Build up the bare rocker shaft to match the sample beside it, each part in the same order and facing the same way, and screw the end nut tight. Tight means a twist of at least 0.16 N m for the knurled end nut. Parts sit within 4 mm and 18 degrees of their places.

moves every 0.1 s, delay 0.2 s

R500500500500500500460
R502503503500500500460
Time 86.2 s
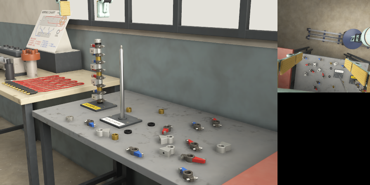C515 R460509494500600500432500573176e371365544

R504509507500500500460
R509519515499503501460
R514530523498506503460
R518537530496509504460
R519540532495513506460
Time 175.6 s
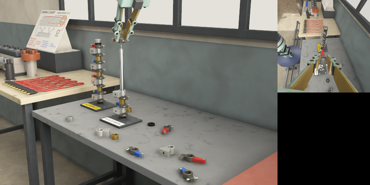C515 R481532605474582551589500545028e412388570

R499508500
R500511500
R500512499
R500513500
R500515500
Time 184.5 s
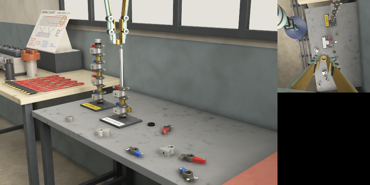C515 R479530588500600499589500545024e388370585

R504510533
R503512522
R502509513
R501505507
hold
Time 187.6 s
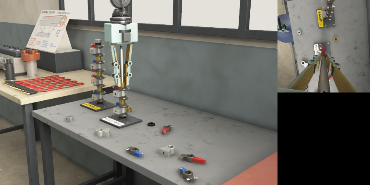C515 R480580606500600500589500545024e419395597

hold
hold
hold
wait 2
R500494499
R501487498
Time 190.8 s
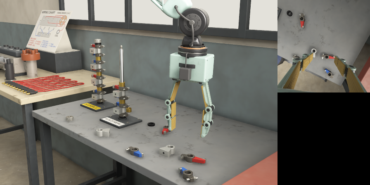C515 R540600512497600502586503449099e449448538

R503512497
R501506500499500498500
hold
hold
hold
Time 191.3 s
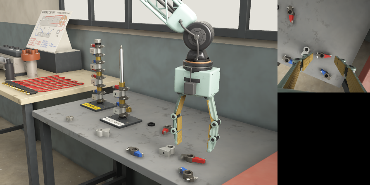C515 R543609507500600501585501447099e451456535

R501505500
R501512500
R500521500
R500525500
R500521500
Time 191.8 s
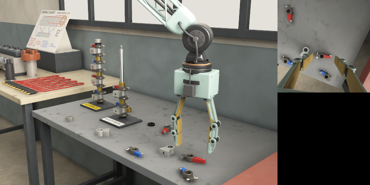C515 R543611507500600500585500447099e452457535

R500512500
R500505500
hold
hold
hold
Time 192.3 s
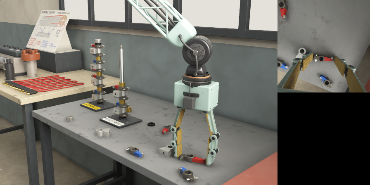C515 R543620507500600500585500447099e454464534

R500500500500500500475
hold
hold
hold
hold
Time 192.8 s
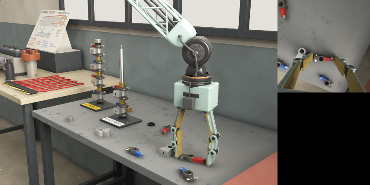C515 R543620507500600500585500447089e454464534

hold
R500496500500500500490
R500489500
R500479501
R499470502
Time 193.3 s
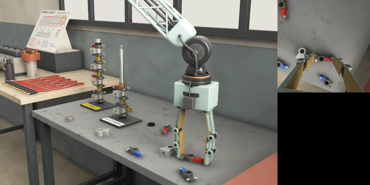C515 R543618507500600500585500447082e453462535

R497461505500496501500
R494453509500490501500
R490450515500482501500
R486450522500473501500
R483454527500468502500
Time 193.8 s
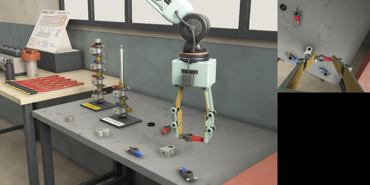C515 R541597511502600500592498460082e447444538

R481458530500466503500
R479460533501466503500
R478461535501466503500
R477463536501466502500
R476465537501465503500
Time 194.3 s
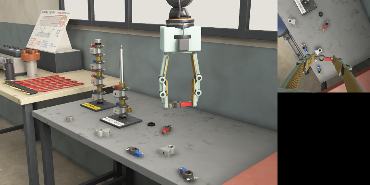C515 R530574527502600499598498522082e436419549

R475466538501465503500
R476467538500466503500
R475468539500466502500
R475469539501466502500
R475470539501466502500
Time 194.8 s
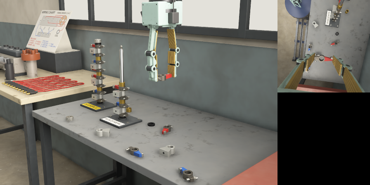C515 R517556548502600499564500577082e423399562

R475471540501466503500
R474471541500465503500
R474472542501465502500
R473474542501465502500
R473476542501466502500
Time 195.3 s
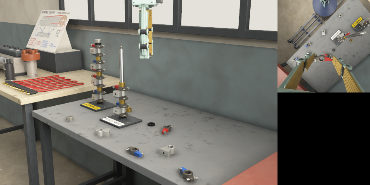C515 R503540569502600499504501600082e408384575

R473479544501466502500
R472482545501466502500
R471488545501470502500
R472495543501476502500
R477503537501484502500
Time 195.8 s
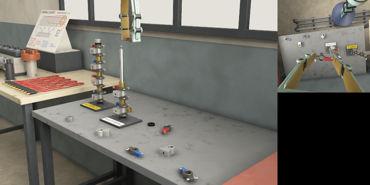C515 R489530590502600499449502586082e396375584

R482508530501492502500
R487510521
R492509513
R496506506
hold
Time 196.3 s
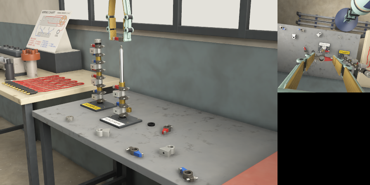C515 R478533607500600499433501574082e390371594

hold
hold
hold
R500504501
R500508501
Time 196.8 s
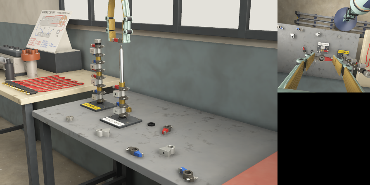C515 R478534607500600500433500574082e390372594

R500512500
R500512500
R500513500
R500514500
R500520500
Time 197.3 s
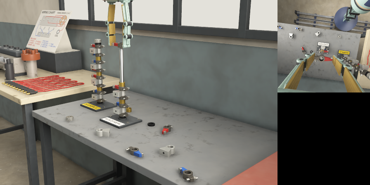C515 R478539607500600500433500574082e393373594

R501527500
R500536500
R500542500
R500544501
R500542500
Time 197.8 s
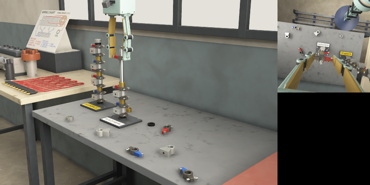C515 R478557607499600500433500574082e404382596

R500537500
R500530500
R500518500
R500510500500500499500
R500503500
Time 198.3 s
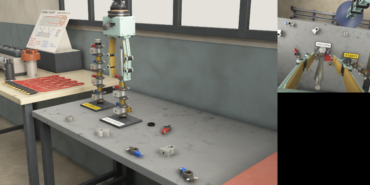C515 R478575607500600500433500574082e415391598

hold
hold
R500501500500500501517
hold
hold
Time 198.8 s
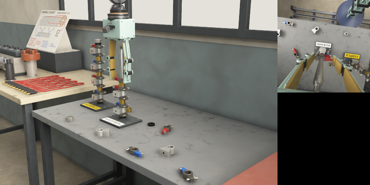C515 R478576607500600500433500574082e416392598

hold
hold
hold
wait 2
R499493499
R498486498
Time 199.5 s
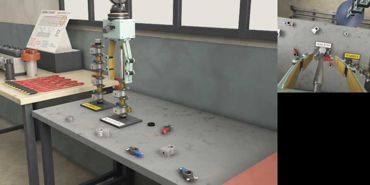C515 R478576607500600500433500574099e416392598

R493481494
R488481490500500500470
R479484480500499500500
R472490471500497500500
R474507462500490501500
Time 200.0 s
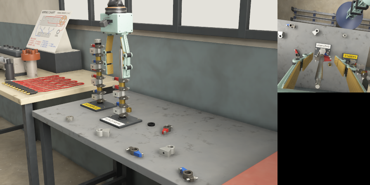C515 R474568604501600500433500574099e408384594

R480522458500481501500
R489533457499476501500
R493537459499475501500
R497541462499474501500
R498543464498474500500
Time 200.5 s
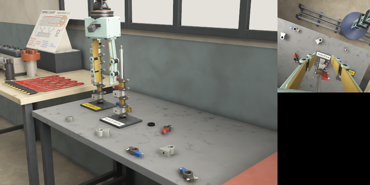C515 R463577583501600501414500551069e413388580

R499543470498476499500
R500543476498478499500
R501538483498485500500
R500531490499492500500
R500521496499497499500
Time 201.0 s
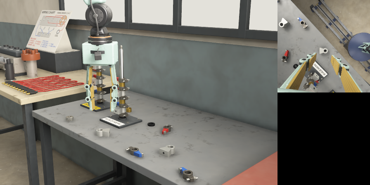C515 R463598567500600501401500511069e426401570

R501513499
R500505501
hold
hold
hold
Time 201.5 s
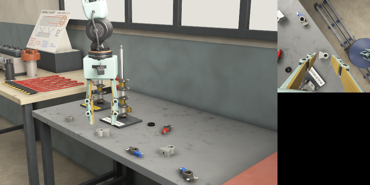C515 R463609565500600500400500504069e432410567

hold
R500506500
R500512500
R501520500
R500524500
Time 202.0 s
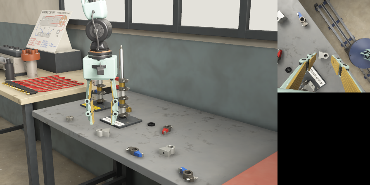C515 R463610565500600500400500504069e434412567

R500522500
R500513500
R499504500
R499501500
hold
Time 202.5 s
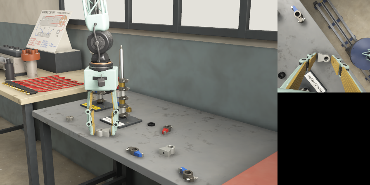C515 R463619565500600500400500504069e439419567

hold
R500500500500499500475
hold
R501500500500500500500
hold
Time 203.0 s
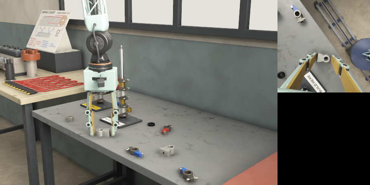C515 R463620565500600500400500503067e439419567

hold
hold
R500497500500500500490
R500491500500500500490
R500482500
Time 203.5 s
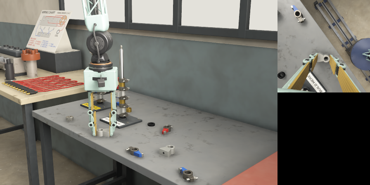C515 R463620565500600500400500504052e439419567

R500473500
R499464500500505500500
R500456501500514501500
R500452502500522501500
R501453503500528501500
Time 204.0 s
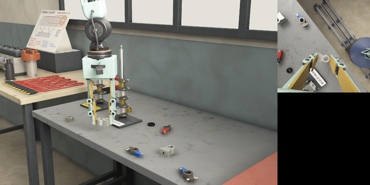C515 R463603565501600500401501513052e429405568

R502455503500532501500
R502456504501533501500
R502456504501533501500
R502456505501533501500
R503456507500534501500
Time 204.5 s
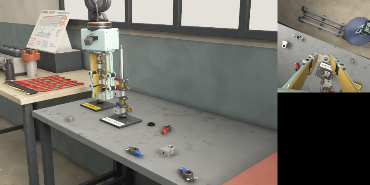C515 R464580566501600500421501561052e415390571

R504457508500533501500
R504457509501533501500
R504457511501533501500
R506457513501533501500
R507458515500533501500
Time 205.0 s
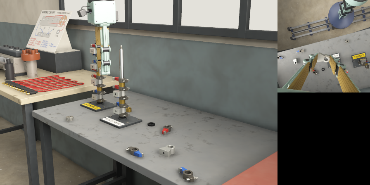C515 R465554571501600500479500598052e395374575

R508461518501533501500
R509464523501533501500
R512469528501533500500
R514475534501533500500
R516484537501530500500
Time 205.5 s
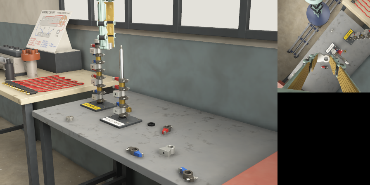C515 R470533582500600500541500591052e384367581

R517495539501525500500
R515504536501518500500
R512510529501510500500
R508511520
R505509512
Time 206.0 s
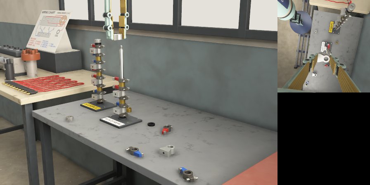C515 R477531601499600498574502567052e388370591

R502506506
hold
hold
hold
R500504500
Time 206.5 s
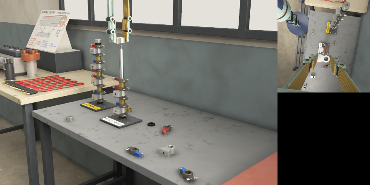C515 R478534605500600500574500567052e390372592

R500508500
R500511500
R499511500
R500512500
R500513500
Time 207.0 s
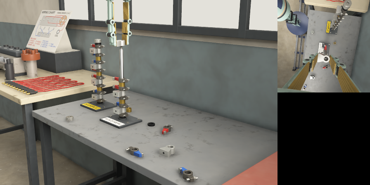C515 R478538604500600500574500567052e393373593

R500517500
R500522500
R500531500
R500538500
R500541500
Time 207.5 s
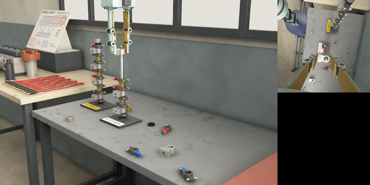C515 R478549604499600500574501567052e400378594

R500539500
R500533500
R500526500
R500516500
R501509500
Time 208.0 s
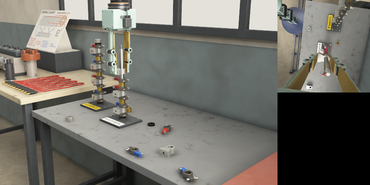C515 R478569604500600500574500567052e411388595

R500503500
hold
hold
R500500500500500500517
hold
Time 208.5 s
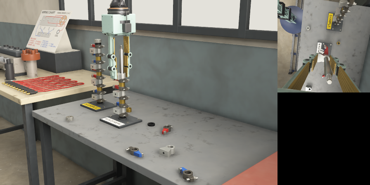C515 R478571604500600500574500567052e413389595

hold
hold
hold
hold
R501494500
R502487498
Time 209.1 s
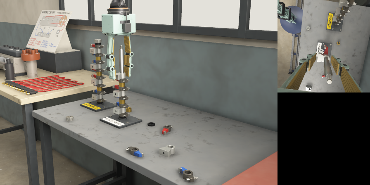C515 R478571604500600500574500567069e413389595

R505481494
R510480489500500500520
R517484479
R523490469500499500500
R523501459500492500500
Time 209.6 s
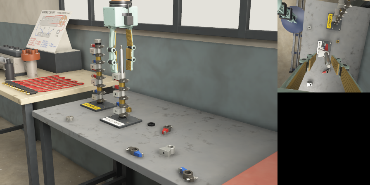C515 R482563601501600500574500567070e409386593

R518512453500484500500
R513519450500478500500
R509522449499475499500
R506523449499473499500
R505524450499472499500
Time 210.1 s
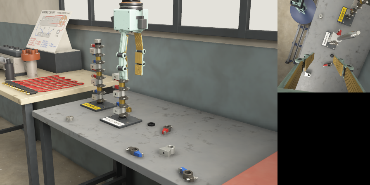C515 R492568575499600501550499587089e418393576

R504525450499473499500
R503526451498473498500
R503527452498473498500
R503529453498473499500
R503530454498473499500
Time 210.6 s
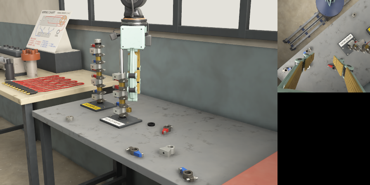C515 R494582548499600501500499600089e425403559

R502532456499473499500
R502533460499475498500
R502535465498479498500
R501532475498487499500
R500527484498494499500
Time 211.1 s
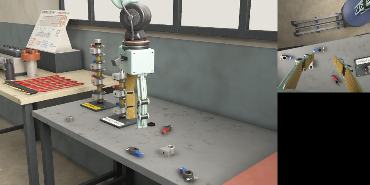C515 R496597527499600502457498590089e431414545

R500519492
R500512497
hold
R500502501
hold
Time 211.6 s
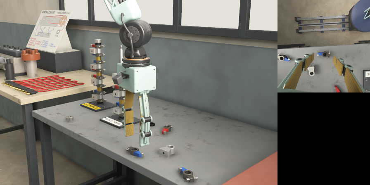C515 R496609521500600501449499586089e436424539

hold
R500505500
R500512500
R500521500
R500525500
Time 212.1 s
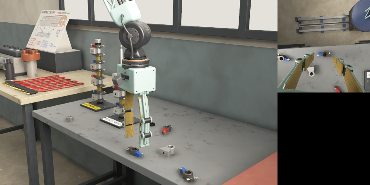C515 R496610521500600500449500586089e437424539

R500520500
R500512500
R500504500
hold
R500500500
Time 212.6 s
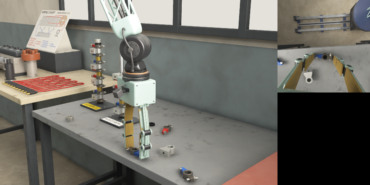C515 R496620521500600500449500586089e441432538

hold
R500500500500500500475
hold
hold
hold
hold
